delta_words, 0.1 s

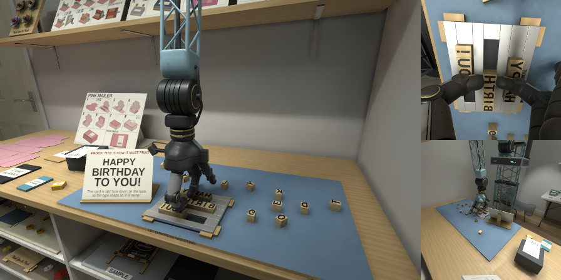R -74 335 503, -1 100 0, 37 0 93, 18, tips 0 -23 158, 30 113 166, 0 18 161, -30 115 166. Camera 374, -1 31 95, 100 3 0

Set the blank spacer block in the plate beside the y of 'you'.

R right 0 open 8t500495500i500501500m500505500r500502498
